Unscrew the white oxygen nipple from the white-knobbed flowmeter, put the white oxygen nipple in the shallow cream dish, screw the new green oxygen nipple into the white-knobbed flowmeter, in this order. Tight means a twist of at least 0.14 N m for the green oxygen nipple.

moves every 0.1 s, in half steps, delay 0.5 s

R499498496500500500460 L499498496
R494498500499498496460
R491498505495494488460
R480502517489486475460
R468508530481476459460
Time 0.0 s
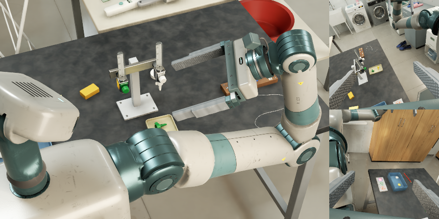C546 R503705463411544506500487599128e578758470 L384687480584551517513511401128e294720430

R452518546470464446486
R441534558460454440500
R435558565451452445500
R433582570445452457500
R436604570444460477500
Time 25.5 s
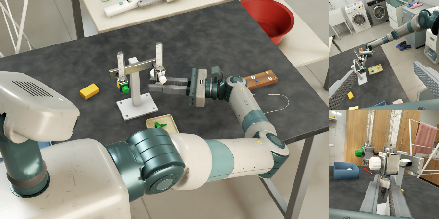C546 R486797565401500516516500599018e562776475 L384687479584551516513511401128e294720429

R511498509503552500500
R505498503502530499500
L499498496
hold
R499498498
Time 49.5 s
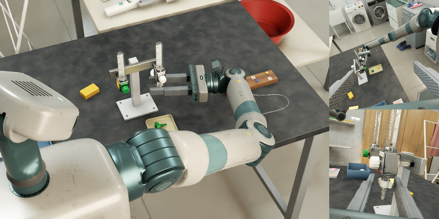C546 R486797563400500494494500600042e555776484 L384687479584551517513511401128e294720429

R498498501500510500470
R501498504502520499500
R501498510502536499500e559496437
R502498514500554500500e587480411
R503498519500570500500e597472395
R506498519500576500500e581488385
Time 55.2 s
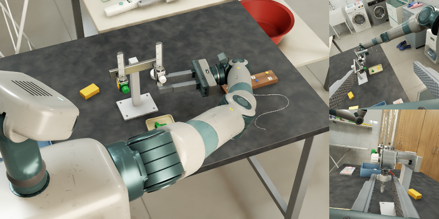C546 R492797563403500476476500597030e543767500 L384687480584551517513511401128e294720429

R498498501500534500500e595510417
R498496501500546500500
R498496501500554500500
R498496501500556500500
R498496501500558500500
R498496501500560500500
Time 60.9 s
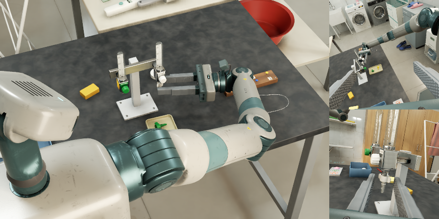C546 R491797564400500493493501600030e555773486 L384687480584551517513511401128e294720429

R500498503500542500500
R500498503500552500500
R500498503500560500500
R503498503500564500500
R504498502500564500500 L497500500
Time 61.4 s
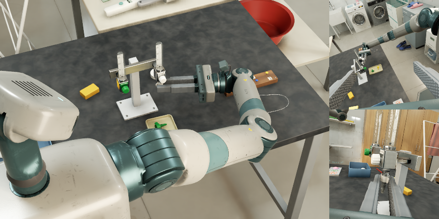C546 R491797563400500495495500600018e557773484 L384687480584551517513511401128e294720429

R503498500500554500500
R503500500501540502500
R502500499
hold
L499498496
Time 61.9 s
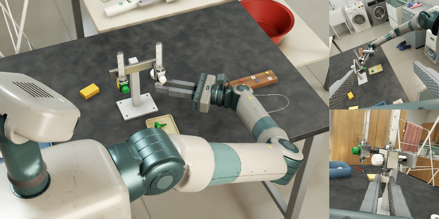C546 R491797565404500529529500596018e571773465 L384687479584551517513511401128e294720429

L499498496
R499498496
hold
hold
hold
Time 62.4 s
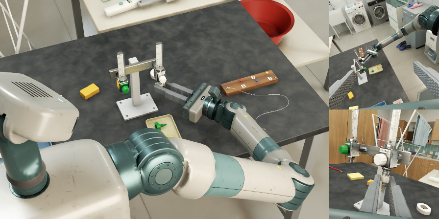C546 R492798565415500552552500585018e574777451 L384687480584551517513511401128e294720430

R499500498
R499502498
R500508497497500497500
R499512496492498494500
R498518491481494487500
R497522487468490480500
R496524483451486470500
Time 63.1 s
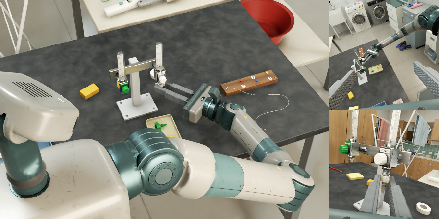C546 R492798565415500553553500585018e574778450 L384687479584551517513511401128e294720430

R495526478439484462500
R499524474434488459500
R506524474435492458500
R512522471437496459500e501376570
R517522470441502461500e491424552
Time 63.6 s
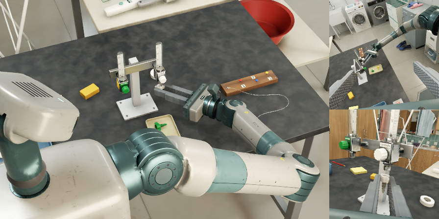C546 R491802564414511549550506586018e577772453 L384687479584551517513511401128e294720429

R517522470441506461500
R517524470441516458500
R518526469440524457500
R521526469443536454500
R523528468444546453500
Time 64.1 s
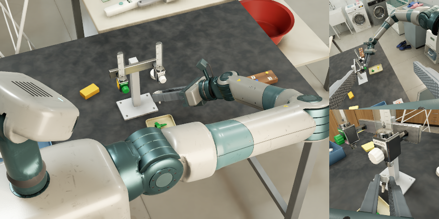C546 R491807560418550530548530582018e584738471 L384687480584551517513511401128e294720429

R523528468453558453500
R521526469460568455500
R520524470472576458500
R516524473482582460500
R515522474493584461500
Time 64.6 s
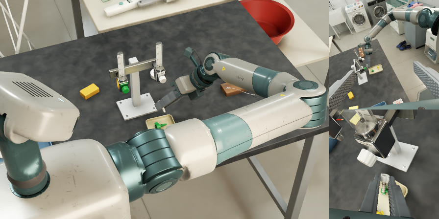C546 R494812554439578513568543560018e582733478 L384687480584552517513511401128e294720429

R512518477503584461500
R512514480513584460500
R510512484522582461500
R508508485529576463500
R505504488530568464500e431584540
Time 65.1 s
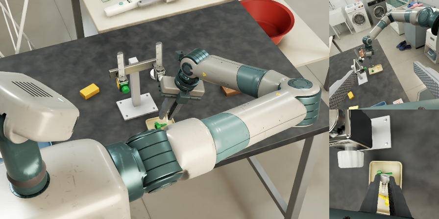C546 R498818548470595513595528512018e579735481 L384687479584551517513511401128e294720429

R504500489528556468500e434574537
R502498490523542475500
R501498492517528483500
R500498494
hold
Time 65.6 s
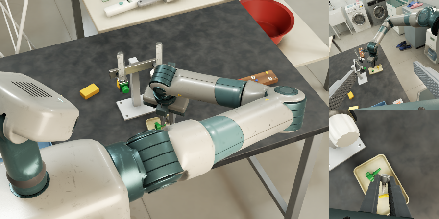C546 R500821545507595530592506461018e572745486 L384687479584551517513511401128e294720429

hold
hold
hold
R500502497
R502504499
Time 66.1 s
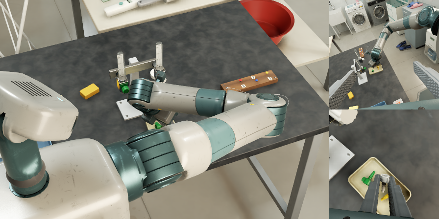C546 R501821543527588538580500441018e563756491 L384687479584551517513511401128e294720429

R503512500
R504518502
R505524503
R507526502
R506524500
R503520500
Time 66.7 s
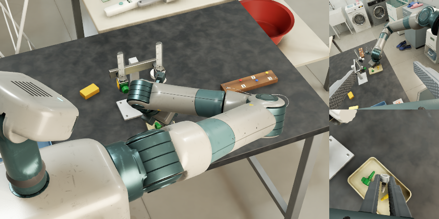C546 R501822544528588538580500440018e562756491 L384687479584551517513511401128e294720429

R500512500
R500508500
hold
hold
hold
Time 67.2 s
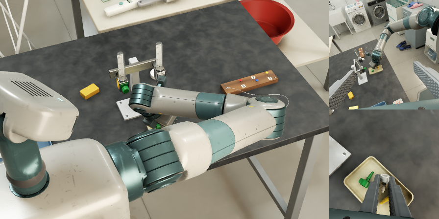C546 R502827544528588538580500440018e563758490 L384687479584551517513511401128e294720429

hold
R500498497500500500512
hold
hold
hold
R500496497
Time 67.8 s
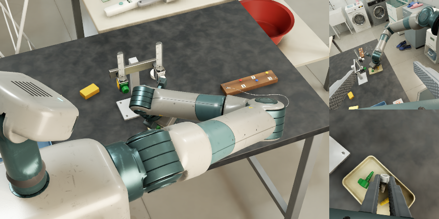C546 R502829545528588538580500440018e562759490 L384687479584551517513511401128e294720429

R499494496
R498488494
R495478494500498500500
R494468492499492498500
R492462494499482496500
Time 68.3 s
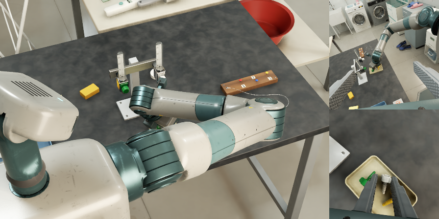C546 R502829545528588538580500440030e562759490 L384687479584551517513511401128e294720429

R492462496498464491500
R489468499497444487500
R487476503496426480500
R487484506495412475500
R485488507495404470500
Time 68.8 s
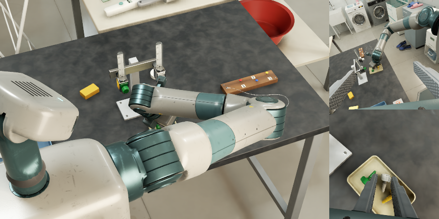C546 R501826544527588538582500442030e563758490 L384687479584551517513511401128e294720429

R485490507496402467500
R485492504495400463500
R488494505495402460500
R487494503494402458500
R487494503491404455500e507472505
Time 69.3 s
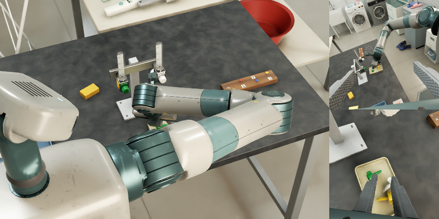C546 R499821545520587546597488481030e566752490 L384687479584551517513511401128e294720429

R487496503488404455500e502472509
R488496502486404452500
R490498501483406452500
R490500501481406453500
R490502498477406454500
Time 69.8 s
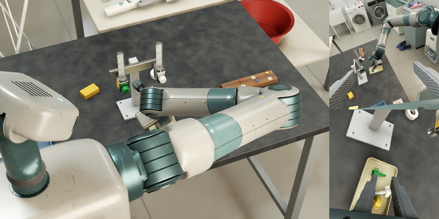C546 R497820546509585552582464544030e570745488 L384687479584551517513511401128e294720429

R490502498475406455500
R492502496474410457500
R493500498475418461500
R493500495477432470500
R495500497482448479500
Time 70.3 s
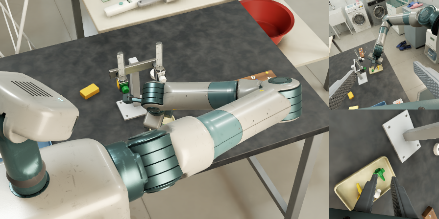C546 R495820547505588547525453585030e570741490 L384687479584551517513511401128e294720429

R496498495488466486500
hold
hold
hold
hold
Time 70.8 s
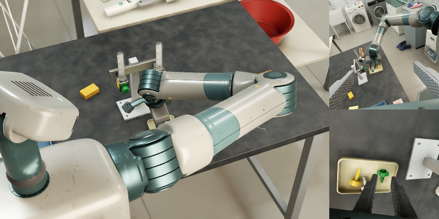C546 R493821547506594535464470588030e567739494 L384687480584551517513511401128e294720429

hold
R500500500499502498505
R500502500497504497500
R501504502495506497500
R501508502492508496500
R503512503489510493500
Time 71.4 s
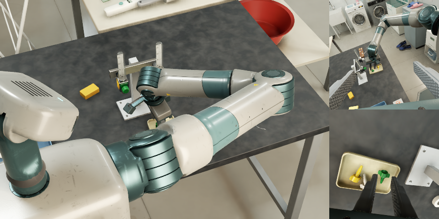C546 R493821546506595532453475585030e566739495 L384687479584551517513511401128e294720429

R501518504486510493500
R502520506485508492500
R502522506484506493500
R502522506484502493500
R503522503486502493500
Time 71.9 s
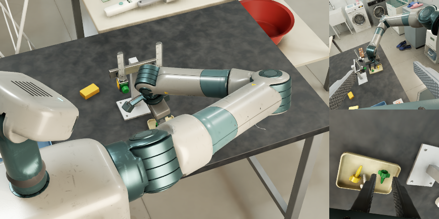C546 R493822547509595528456478587035e565740496 L384687479584551517513511401128e294720429

R501520502486500493500
R503516500489500493500
R503510500492500496500e480504514
R502506499495500497500e488500510
hold
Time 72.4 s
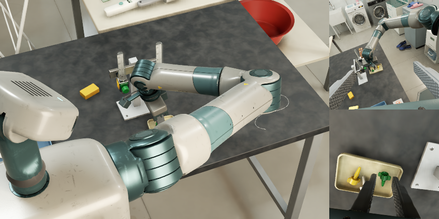C546 R494826548515597517459490591035e559743500 L384687480584551517513511401128e294720429

hold
hold
hold
R499498498500500500497
R499498498500500500496
